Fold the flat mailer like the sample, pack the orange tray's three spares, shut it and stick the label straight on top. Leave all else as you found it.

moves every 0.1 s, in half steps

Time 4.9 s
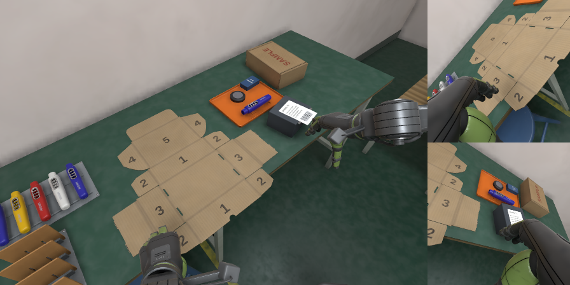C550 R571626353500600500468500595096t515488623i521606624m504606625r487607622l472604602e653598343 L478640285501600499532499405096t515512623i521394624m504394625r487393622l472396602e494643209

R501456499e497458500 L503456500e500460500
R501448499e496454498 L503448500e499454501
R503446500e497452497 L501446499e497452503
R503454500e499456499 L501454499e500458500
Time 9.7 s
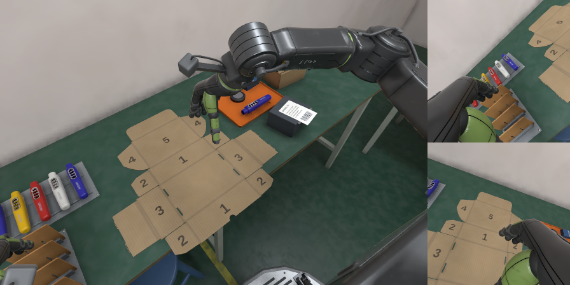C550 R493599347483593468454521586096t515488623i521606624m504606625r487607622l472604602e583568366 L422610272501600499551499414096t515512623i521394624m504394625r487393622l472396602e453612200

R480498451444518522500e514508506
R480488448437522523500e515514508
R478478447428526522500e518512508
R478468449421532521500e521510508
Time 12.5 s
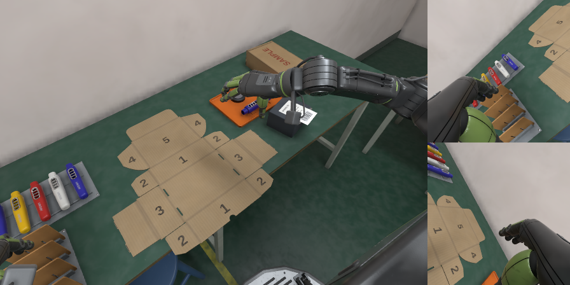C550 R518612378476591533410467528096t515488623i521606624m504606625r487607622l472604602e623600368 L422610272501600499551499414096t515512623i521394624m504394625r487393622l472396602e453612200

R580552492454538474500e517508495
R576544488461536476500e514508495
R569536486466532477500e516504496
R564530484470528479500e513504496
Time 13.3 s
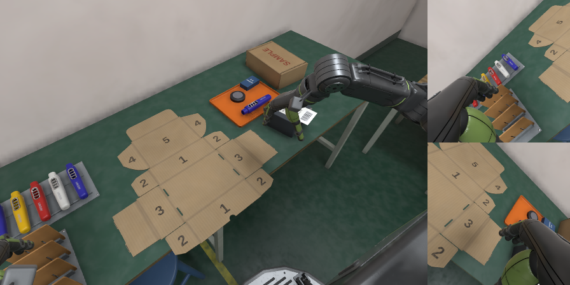C550 R548628371512598487432518571096t515488623i521606624m504606625r487607622l472604602e630603366 L422610272501600499551499414096t515512623i521394624m504394625r487393622l472396602e454612200

R529506493491510490500
R520502495493508493500
R510500496
hold
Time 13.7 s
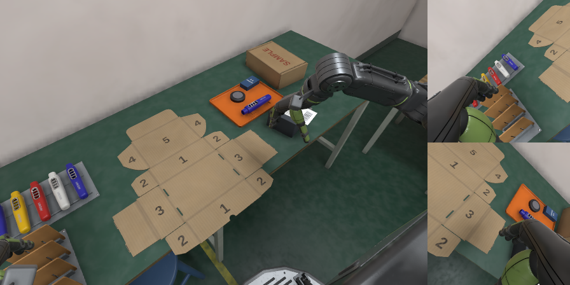C550 R551628369516597482436524573096t515488623i521606624m504606625r487607622l472604602e631603366 L422610272501600499551499414096t515512623i521394624m504394625r487393622l472396602e454612200

hold
hold
hold
R503498500
R504496499
hold
R503498500
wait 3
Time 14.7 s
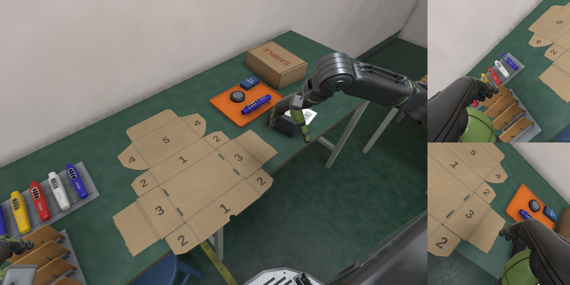C550 R551628369516597482436524573096t515488623i521606624m504606625r487607622l472604602e631603366 L422610272501600499551499414096t515512623i521394624m504394625r487393622l472396602e454612200

L506500503
L508504509500500497500
L515508516499500496500e495504510
L522512524497500494500e494508517
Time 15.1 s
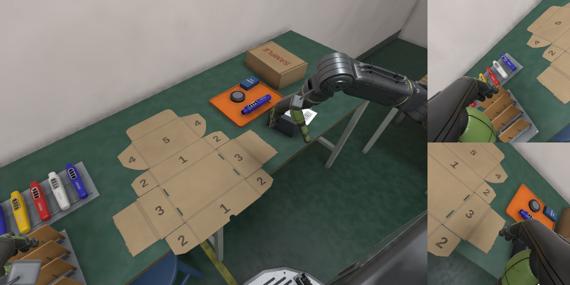C550 R552628369516597482436524573096t515488623i521606624m504606625r487607622l472604602e631603366 L424611273503600499551498414096t515512623i521394624m504394625r487393622l472396602e453612201

L527518530498500491500e493510522
L531520537498498491500e492508524
L539522543495498491500e489508529
L545524546495500491500e490510534
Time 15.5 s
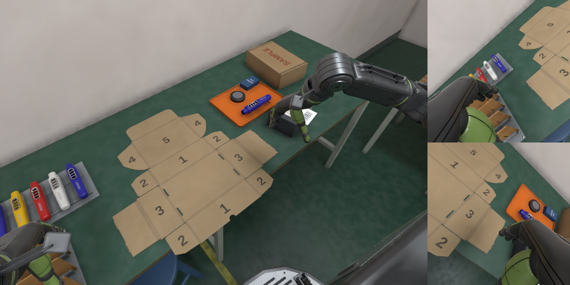C550 R551628369516597482436524573096t515488623i521606624m504606625r487607622l472604602e631603366 L429615280508600497551493414096t515512623i521394624m504394625r487393622l472396602e451614206

L550524549495500491500e490510536
L553522549495500491500e487508539
L556520549493502493500e485504543
L559520547493502495500
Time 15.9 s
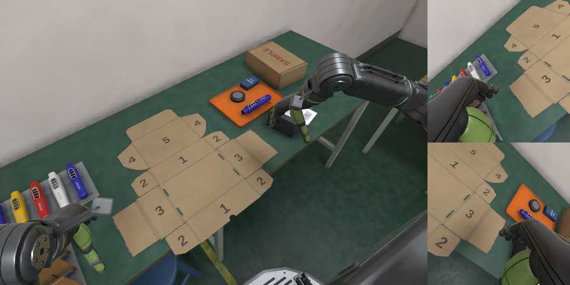C550 R552629369516597482436524573096t515488623i521606624m504606625r487607622l472604602e631603366 L440621290515599492550485415096t515512623i521394624m504394625r487393622l472396602e448615215

L559516544494500497500
L559516538493500498500e487496542
L555512534494500500500e487490539
L551510529493500501500e488490538
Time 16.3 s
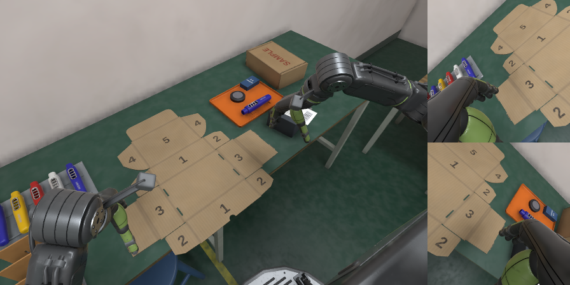C550 R552628369516597482436524573096t515488623i521606624m504606625r487607622l472604602e631603366 L454625300516598485550479416096t515512623i521394624m504394625r487393622l472396602e446614224

L546510523494500503500e491490538
L540510517496502504500e492488529
L535508514496500504500e492488527
L528504510497500503500e495488524
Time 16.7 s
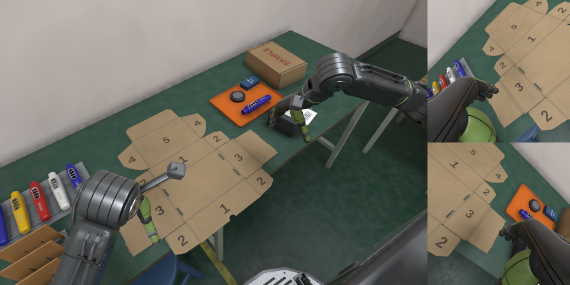C550 R552628369516597482436524573096t515488623i521606624m504606625r487607622l472604602e631603366 L463628304514597481550476417096t515512623i521394624m504394625r487393622l472396602e444612231

L522502507499500501500e495492515
L514502503499500501500e497494511
L507500502e500496508
hold
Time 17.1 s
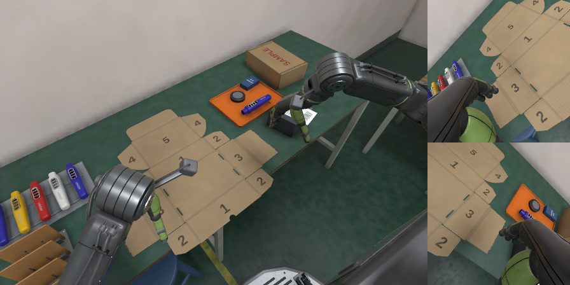C550 R552628369516597482436524573096t515488623i521606624m504606625r487607622l472604602e631603366 L466629306513597479550476417096t515512623i521394624m504394625r487393622l472396602e443610234

L501498499
hold
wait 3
L503496497
hold
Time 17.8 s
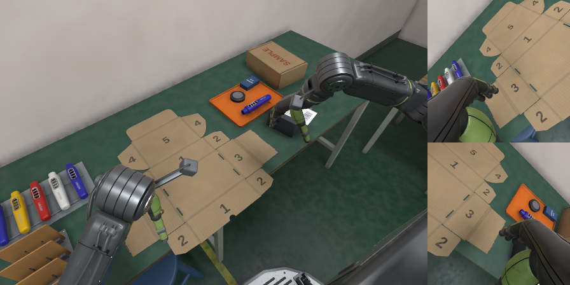C550 R552628369516597482436524573096t515488623i521606624m504606625r487607622l472604602e631603366 L466628305513597480550476417096t515512623i521394624m504394625r487393622l472396602e443610234

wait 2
Rt507504501i500503499m500501500
Rt537527501i501509496m500509499r500504499
Rt558557487i503525486m500522495r499513495l497504497
Rt551582467i505530479m500539482r496528485l494509493
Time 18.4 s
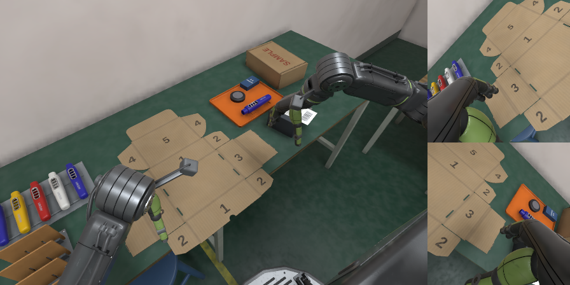C550 R552628369516597482436524573089t551511624i522615620m504616624r487612620l471605602e631603366 L466628305513597480550476417096t515512623i521394624m504394625r487393622l472396602e443610234

Rt511588453i505530475m500535479r495531480l490516486
Rt486562463i503516485m501522484l491516485
Rt479532481i501508491m501509491r498511489l493513487
Rt486512493r500505495l497505494
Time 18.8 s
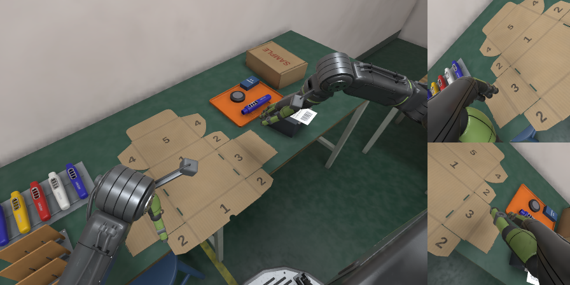C550 R552628369516597482436524573033t563598577i526641600m505651604r482642600l462620589e631603366 L466628305513597480550476417096t515512623i521394624m504394625r487393622l472396602e443610234

Rt493506497i500503497m500502498l499503496
Rr500501499 Lt507496501i500497499m500499500
Rt498501500r500500499 Lt537474501i501491496m500491499r500496499
Rt501499501i500501499r500501499 Lt558443487i503475486m500478495r499487495l497496497
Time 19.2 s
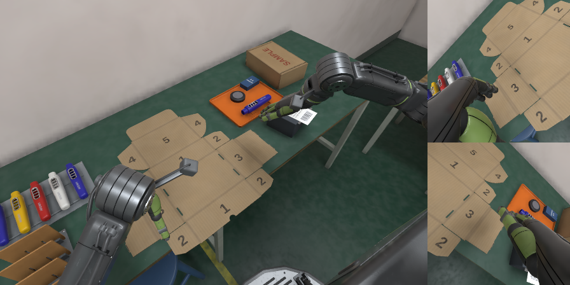C550 R552628369516597482436524573029t556604574i526642599m505654602r483645598l461623585e631603366 L466628305513597480550476417096t527506625i521391623m504391625r487392621l472396602e443610234

Rt499500500i500501499r500500499 Lt551418467i505470479m500461483r497472485l494491493
Rr500499501 Lt511411453i505470475m500464479r496469480l490484486
Ri500501498r500499501 Lt486438463i503484485r496479484l491484485
Lt479468482i501492491m500491491r498489489l493487487
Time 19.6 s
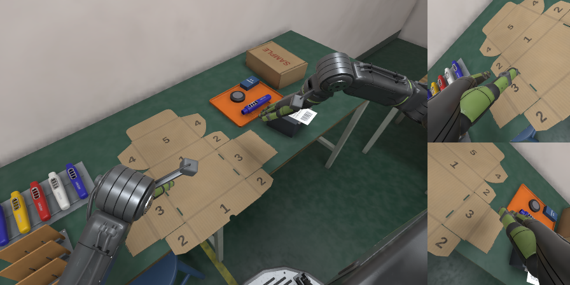C550 R552628369516597482436524573029t555604574i526643598m505653602r483645597l460623585e631603366 L466628305513597480550476417038t571408581i526360601m504350605r484360603l463383593e443610234

Lt488490495l497495493
Ri500500499 Lt492495499i500497497l499497496
R488516505i500500499 L491516502499500501500t495497499e498492489
R467544517500498500500 L473542512499498501500t496498499e497488476
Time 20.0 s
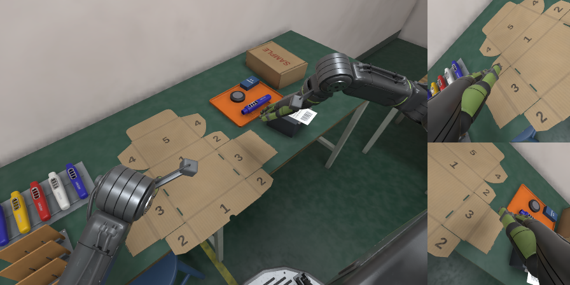C550 R551629370516597482436524573028t555604574i526640601m505653602r483645597l460623585e631604366 L466629306513597480550476417030t558398576i526359600m504347602r483356598l460377585e443610233

R452562525i500501499 L461560517500498503500i500499499e501498475
R448566526501496499500i501504495 L458566517500498503500i500499499
R449566525503496500500 L460566518500498503500
R451564526 L460564518500498503500i500499498
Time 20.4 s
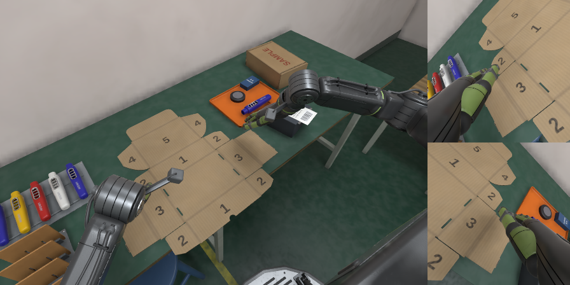C550 R539644376517597482434525571028t555604574i526640601m505653602r483645597l461623585e622610365 L456644310511597478552476418029t555396575i526357598m504347602r483356598l461377585e443611229

R465548518501498501500 L473546512
R485520508i500503496 L488518505
Li500500499
Li500500499
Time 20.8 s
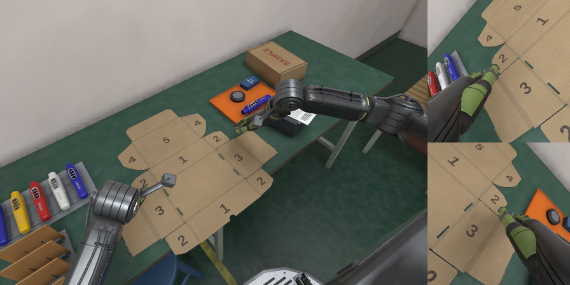C550 R534650379517597483434524571028t555604574i526640601m505653602r483645597l461623585e618613365 L452651312511597478552476418028t555396575i526359600m504347602r483356598l461377585e444613229

hold
Li500499499
R497504503497500497500 L498504504496500498500i501496495
R482528516487500485500 L491526522482498489500
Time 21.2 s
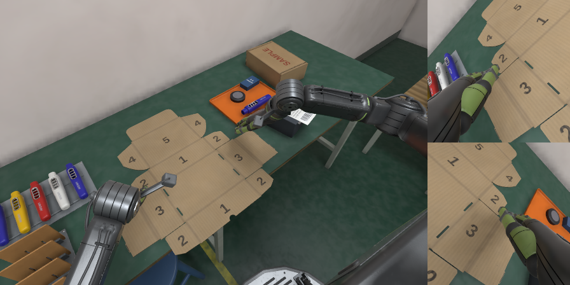C550 R534651379518597482434525571028t555604574i526640601m505653602r483645597l461623585e617613365 L452651312511597477552475419027t555396575i526360602m504347602r483356598l461377585e444613229

R470550527477500478500 L484548536473500482500
R474552521482500484500 L487550533479500486500
R485542511 L494542517i500497496
R500532500 L501532504
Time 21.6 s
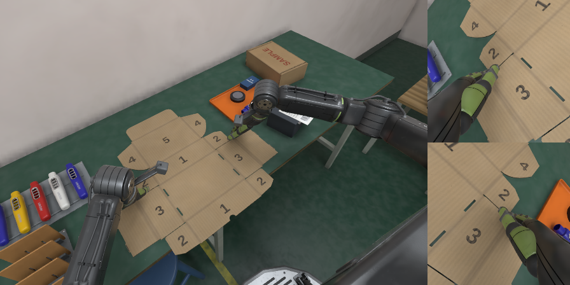C550 R529661383529591471438541567028t555604574i526640601m505653602r483645597l461623585e606614364 L449661318520591464550459424028t555396575i526360601m504347602r483356598l461377585e446618241

R504524496 L504524496
R506518497 L503512497
Rm500498503
Ri501503496 L500500503
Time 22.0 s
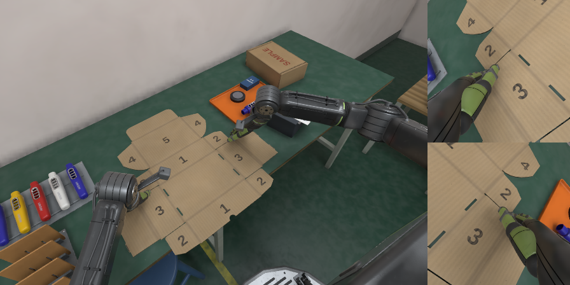C550 R529663383526593473437538568029t555604574i526641601m504655600r483645597l461623585e606616364 L450665317520591465550460423028t555396575i526360601m504347602r483356598l461377585e447619240

Ri501503495m500497503
R504510499 Lm501500500
Rm501498503
Ri500503496m501497503 L500500503
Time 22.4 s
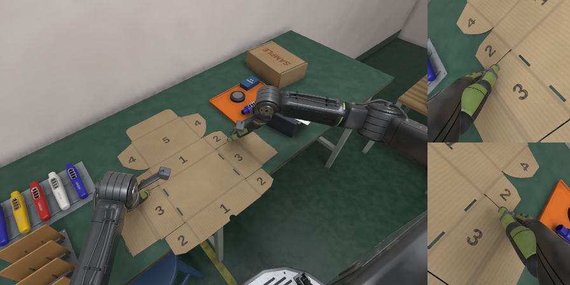C550 R529664383526593474437537568029t555604574i526641600m504654601r483645597l461623585e607616364 L450665317520592465550460423028t555396575i526360601m504347602r483356598l461377585e447619240

Lm500499499
Rm501498502 Lm500499499
Rm500497504
Rm500498503
Rm501497504
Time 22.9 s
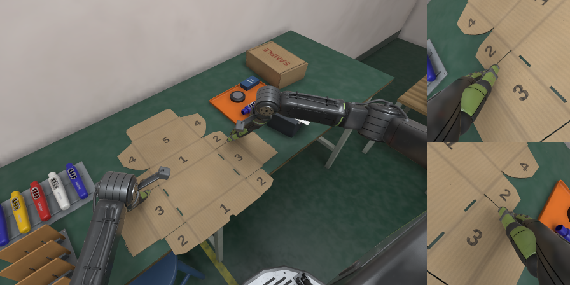C550 R529664383526593474437536568029t555604574i526641600m504654601r483645597l461623585e607616364 L449665318520592465550460423028t555396575i526360601m504346602r483356598l461377585e447619241

R512506489 L516500499
R520502474 L537500496
R530498465 L551500491500502500500
R540496464493502495500m501495506 L553500484
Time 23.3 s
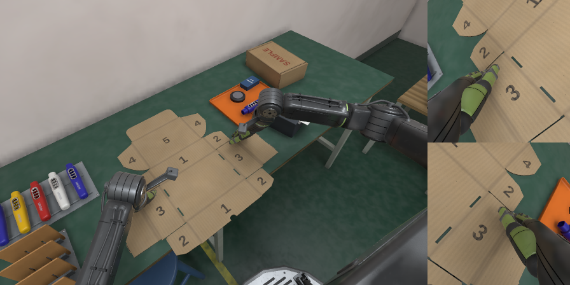C550 R531663379527593474437538568030t555604574i526641600m504656599r483645597l461623585e610616363 L455665317519592465550460423029t555396575i526360601m503345600r483356598l461377585e448621240

R547498465i500500499 L549498480499504499500m502502503
R551500467m500495506 L546498477m502503503
R551500467497502497500i500500499 L546500477m503502503
R552500468497504497500i501504495m501494506 L545500478499504499500m503502502
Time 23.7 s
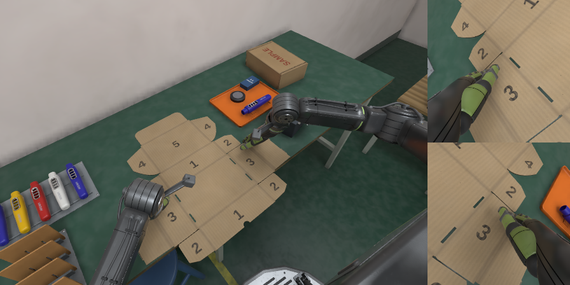C550 R541663373527592472438538569028t555604574i526639602m504655600r483645597l461623585e620618362 L465665312519592465549460422029t555396575i526360601m503344599r483356598l461377585e449622237

R541500476m501495506 L533500483m504504504
Rm501494506 Lm504506506
Rm500494506 Lm504504504
R503502497m500495506 Lm504507506
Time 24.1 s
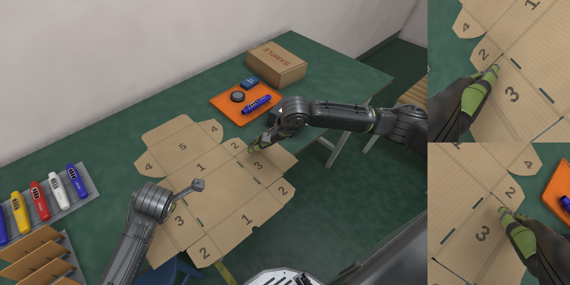C550 R546663370527592472439539569028t555604574i526641600m505653602r483645597l461623585e624618362 L469665310518592465548461422028t555396575i526359601m503347603r483356598l461377585e449623236

R504502496m500494506 L503502497m504502501
R509486498i500499500 L499488493m504502500
R513464505m500495505 L488464487
R520442501507500507500 L485440478508500506500m502501498
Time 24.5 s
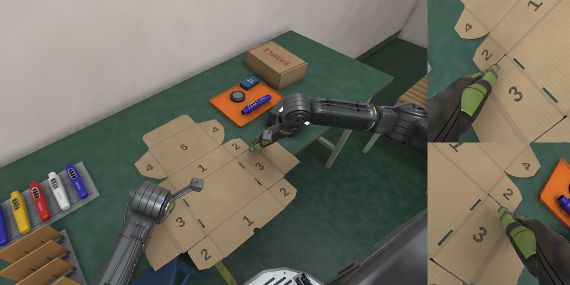C550 R547660370527592471439540569024t555604574i526638603m505648607r483645597l461623585e625616362 L468662309518592464548460422026t555396575i526359601m507350605r483356598l461377585e448621235

R529430487522500521500i501505494m500503497e561472498 L496426463525500515500m498497497
R528446483522500521500m500504495 L507440464525500515500m497499500
R515474489509500510500m500504495 L508470482512500508500
Ri500504495 Lm499499500
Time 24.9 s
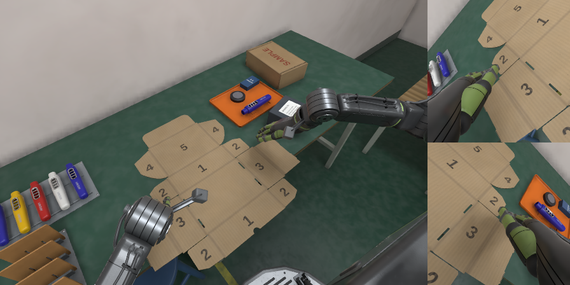C550 R551649368516597483435523573027t555604574i527640601m504651604r483645597l461623585e635612361 L468650304510597478551476417027t555396575i526359601m505348603r483356598l461377585e445614225

hold
hold
hold
R504496496 L502498496
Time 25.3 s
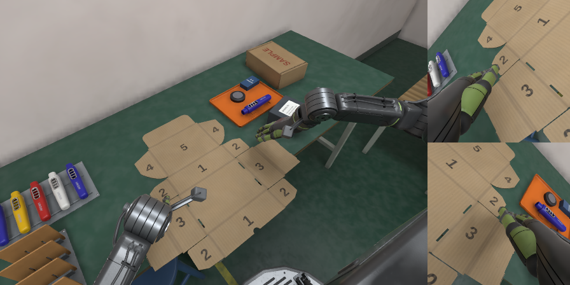C550 R551650369516597483436524573028t555604574i526641600m504653602r483645597l461623585e634612362 L467651304510597478551476417028t555396575i526359601m505346602r483356598l461377585e445614226

L502498496
hold
L501498499
R500498497
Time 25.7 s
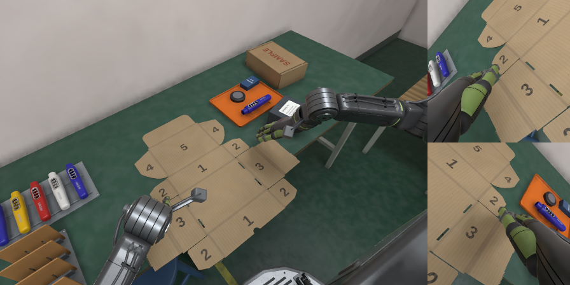C550 R551649369516597483436524573028t555604574i526641600m504653602r483645597l461623585e634612361 L467651304510597478551476417028t555396575i526359601m505347602r483356598l461377585e445614225

hold
Lm500505505r501507508
Lm499512512r502513512
Lm499512511r502514512
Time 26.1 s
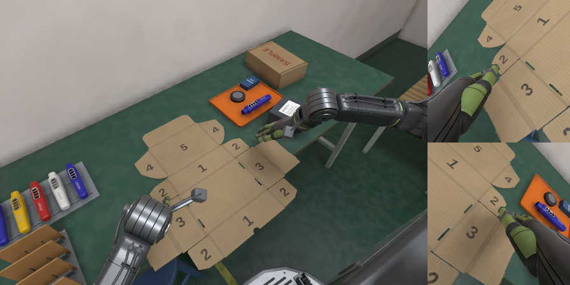C550 R551649368516597483436524573028t555604574i526641600m504653602r483645597l461623585e634612362 L467651304510597478551476417027t555396575i526359600m505349605r483359602l461377585e445614225

Ri500499500 Lm500510508r502512509
Lm500506504r501508505
Ri500503496 Lm500506503
Lm500506503
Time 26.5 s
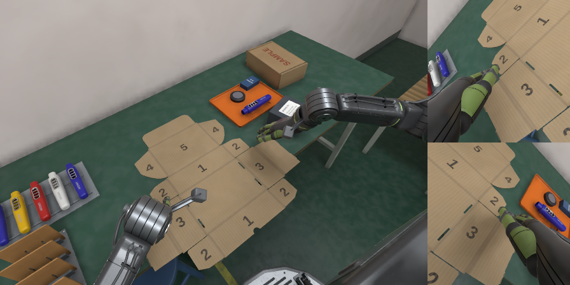C550 R551649368516597483436524573027t555604574i526638603m504653602r483645597l461623585e634612362 L467651304510597478551476417020t555396575i526359600m504363616r485375613l461377585e445614225

Lm500506503
Ri501504495 Lm500506502
hold
Lm500503501
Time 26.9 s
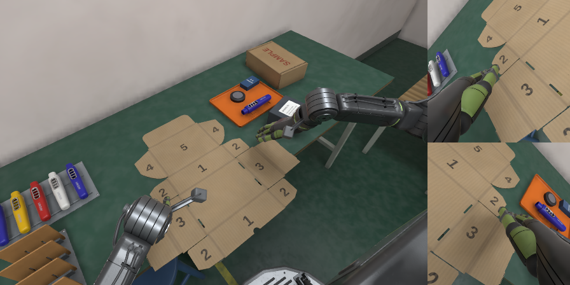C550 R551649368516597483436524573028t555604574i527641600m504653602r483645597l461623585e634612362 L467651304510597478551476417016t555396575i526359600m504371620r485375614l461377585e445614225

hold
hold
R510520461509478513500i500499500 L471482519506488471500
R521540422517456525500 L442466540510476442500
R525546406519448529500i500503496 L431458546513470431500
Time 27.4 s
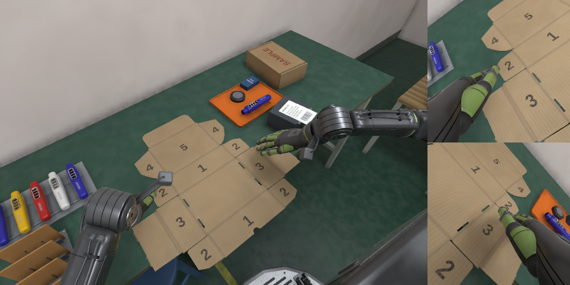C550 R553655358507600493420510559026t555604574i526638603m504653602r482645597l461623585e643614357 L460646310539591484552465422016t555396575i526359600m504372620r485375614l461377585e445612224

R523546406517448530500 L433458548514470430500
R515546407516452526500 L434462549514470430500
R506542405513458523500 L436466548512470430500
R492538405508468517500 L441474548506468432500
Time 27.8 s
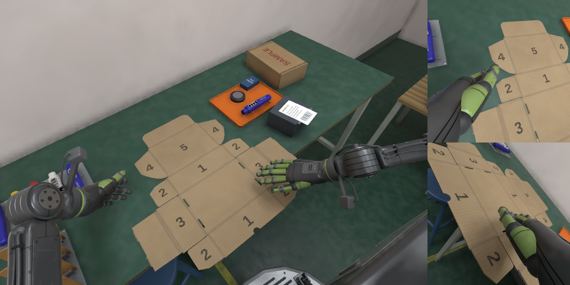C550 R555664341491599504406490531028t555604574i526640601m504653602r482645597l461623585e657616347 L449638320577564503546447428016t555396575i526359600m504372620r485375614l461377585e445615231

R482536406502476511500 L448482547500464435500
R476534414501480507500 L460494545493460439500
R477534421500482506500 L470504544486458440500
R484538441500488506500e480538481 L474506546481456441500
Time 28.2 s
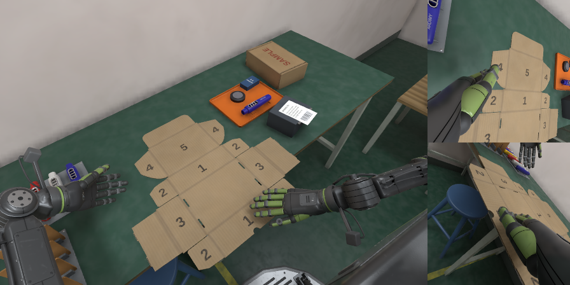C550 R549673320483598503403483514028t555604574i526641601m504653602r482645597l461623585e654627341 L439636333594517530532422447016t555396575i526359600m504372620r485375614l461377585e447619243

R492540464 L475508544479456441500
R498538486 L480510543481458441500
R499536496 L485516543481458444500
R501536501i501503496m500501500 L492526545482468454500
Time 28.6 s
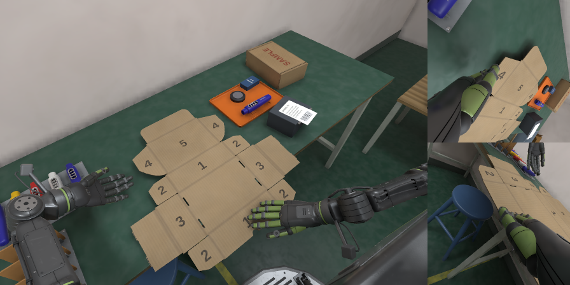C550 R547680318482598503403481514028t555604574i526641600m504654601r482645597l461623585e652631337 L435637342583488555511407464016t555396575i526359600m504372620r485375614l461377585e450622250

R501532501 L498532542489480467500
R501518501m500499502 L502520526495490483500
R501506499 L502506509
Ri500499500 L501498499
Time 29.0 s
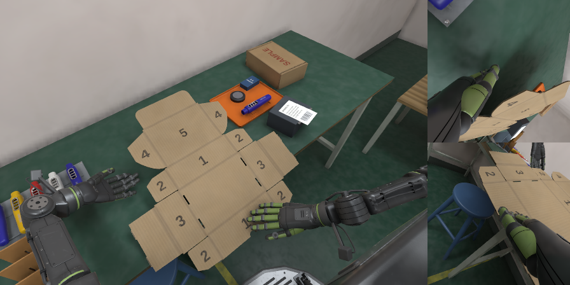C550 R547685318482598503403481514029t555604574i527641600m504655601r482646596l461623585e652633336 L434642349574479564499405470016t555396575i526359600m504372620r485375614l461377585e452623256

Rr500498502
Ri500503496 L506498500
Rm501498502 L526502517506500497500
Rr500498502 L549508533515500492500
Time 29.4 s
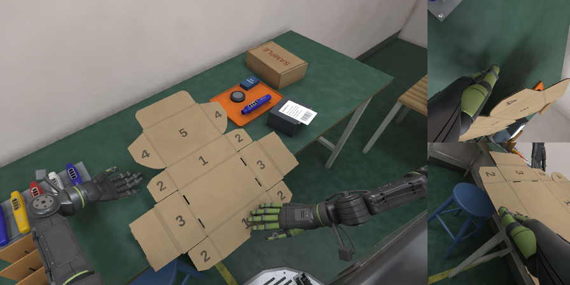C550 R547685318482598503403481514028t555604574i526640601m504654602r482645597l461623585e652633336 L438642351574476563497406467016t555396575i526359600m504372620r485375614l461377585e453625256

Rm501499500 L558512534528502486500
Rm500499501 L551516524539504481500
R501496499 L544518506544498476500
R500492500r500498502 L536516492539490472500
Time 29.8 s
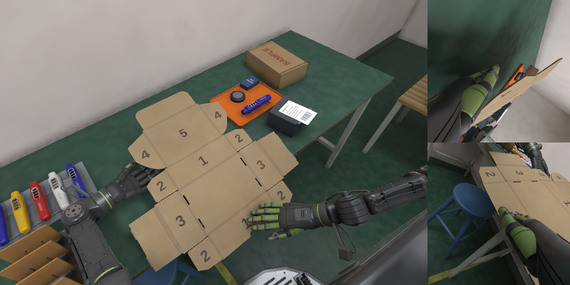C550 R547684318482598503403481514028t555604574i526641601m505653602r482645597l461623585e652633336 L448645354567448553484420442016t555396575i526359600m504372620r485375614l461377585e462634260

R500484500 L526510487524492478500
R497474500500502500500r500498502 L516502488509496489500
R479462500500508500500r500499501 L507498493e502506487
R456454499500514500500m499500500r500501499 Le496498493
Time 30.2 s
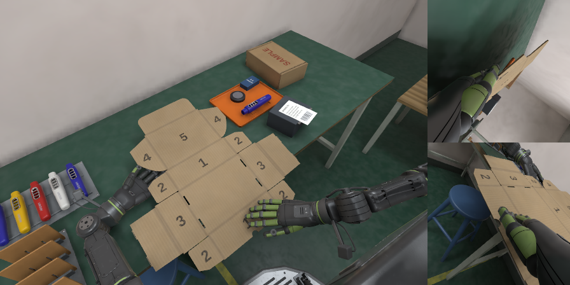C550 R546679318482598504403481516028t555604574i526641601m505653603r483643599l461623585e650633337 L451646352561439551480426436016t555396575i526359600m504372620r485375614l461377585e467639257

R429456500501524499500m500501499
R405462500500530500500r500502499
R388472505501532501500e364566475
R384486509503530503500e364548473
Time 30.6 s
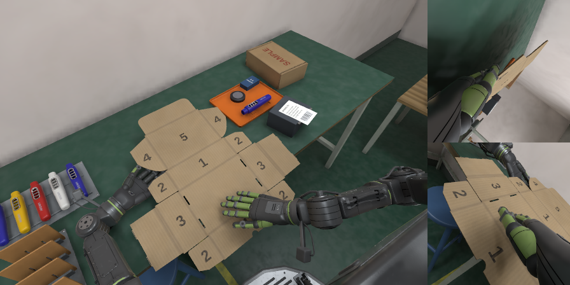C550 R523671319483598508409481538028t555604574i526641601m505654602r482645597l461623585e627647334 L450646353561439551480426436016t555396575i526358600m504372620r485375614l461377585e467639257

R393498511504528504500r500500499e383534466
R410508509503524506500r500501498
R440522506r500501499
R469534504503504503500r500500501 L504496499
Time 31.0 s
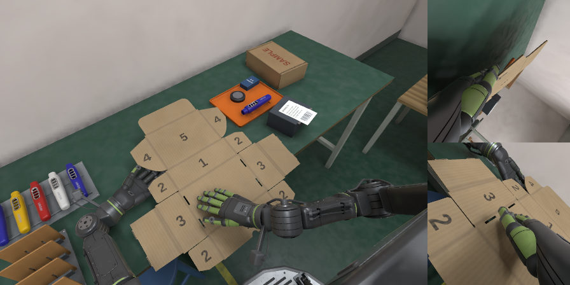C550 R506675321482598511416479550028t555604574i526641601m505654601r482646596l461623585e607652327 L450646352561439551480426436016t555396575i526358600m504372620r485375614l461377585e467639257

R487540504 L506496497
R494540503501500501500r500499501 L510496493503502503500
R499536501i501502497m500498503 L516494485515510519500m500502501r500501501
R501530501m501497504r500498502 L524494476525518537500m499504502r499503503
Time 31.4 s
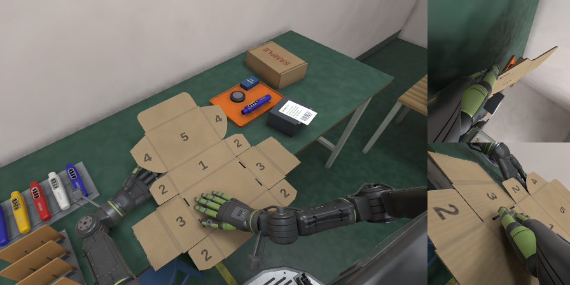C550 R504680322478596514417474550031t555604574i525644597m504656599r482646596l461623585e607653325 L453645350570443544484429432017t555396575i526358599m505370619r486373612l461377585e467639257

R503524503497498494500i502500499m501497504r501499501 L531492469532522547500m498506503r498506505
Ri502497503m501497503 L537490463535524550500m497508503r498507505
Ri502499499 L541488462535526550500m497508504r498508505
R504514499i502497502m501497503r501498501 L541490462532524547500r499506502
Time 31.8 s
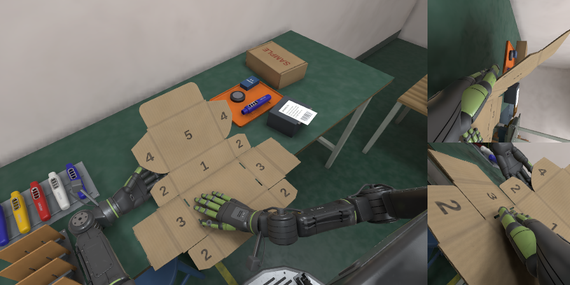C550 R503681322476596515418472549031t555604574i526644596m504656599r482646596l461623585e608653324 L460645342590462521495442419015t555396574i526358599m503374621r485377616l461377585e465638256

Ri503499498m501495506 L527494476520516531500m498503502r499500499
Ri502496502r501498502 L513498491507508510500m500499500r500495495
Ri503498499m501494506r501500501
Ri502497501m501493508r501500501 Li500499499m503495497r501497499
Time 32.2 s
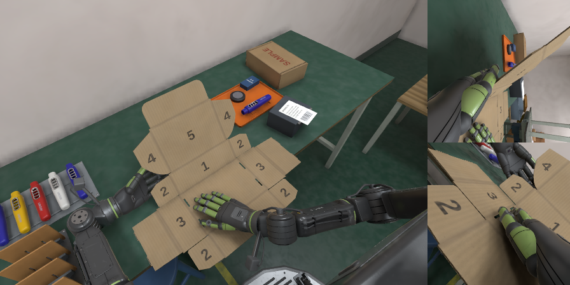C550 R503681322477596515418473550031t555604574i527644594m504656598r482646595l461623585e608653324 L463645339596473512496449414015t555396574i526358599m503373621r485374613l461377585e464638254

Ri502499499r501498503 Lm504494496r501500501
Ri501499500m502494507r501497504 L507498493505506506500m504494495
Ri501500501m502493508r500496504 L516500480519516518500m501499499
Ri500500502m502492509 L524502470527524527500m498503502
